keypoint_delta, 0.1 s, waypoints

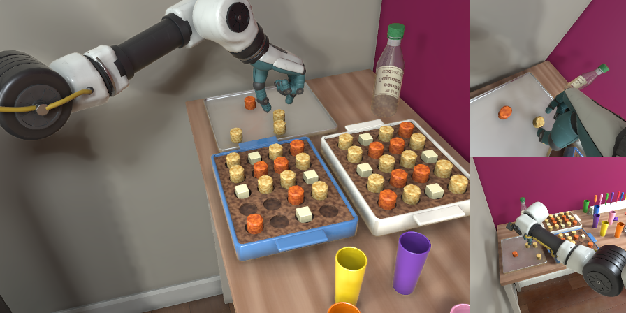R 49 436 721, 0 100 0, 88 0 47, 20, tips 15 23 124, 15 71 125, 7 43 74, -10 40 66, -21 39 59. Base. Camera 487, -5 61 79, 100 8 0

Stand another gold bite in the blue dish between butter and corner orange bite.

R500503500505499504497499500t500500500i500499500m500500500r500500500l500501499 B500500500
